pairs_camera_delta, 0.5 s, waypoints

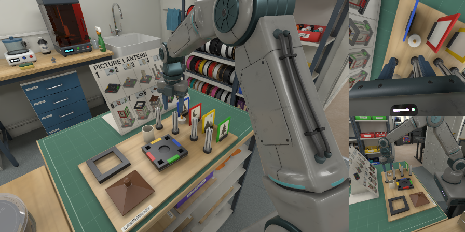R -4 -32 740, 2 82 57, 93 20 -32, 54. Camera 492, -2 -82 -57

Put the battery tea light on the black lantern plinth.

position x=+33 y=-18 z=+10 rotation rx=-0.9 ry=-31.9 rz=-22.1
